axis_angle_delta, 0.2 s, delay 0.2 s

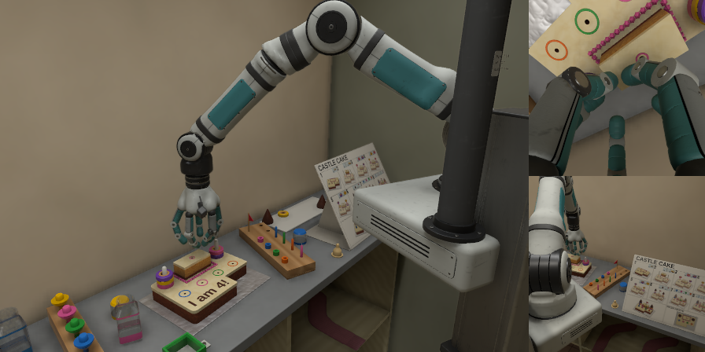R 442 476 977, 0 1 -100, 90 44 0, 52, tips 0 -12 147, 19 -6 146, 27 36 146, -26 36 146, -20 -6 146. Camera -439 674 1441, 87 -37 -31, -40 -92 -1

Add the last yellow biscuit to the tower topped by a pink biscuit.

position: 5.8 -8.5 0.0; rotation: -0.67 -0.02 0.75 0.7; gripper: 5.2; thumb: 0.0 0.1 0.0; index: 0.1 0.0 0.0; middle: 0.0 0.0 0.0; ring: 0.0 -0.1 0.0; little: 0.0 0.0 0.0
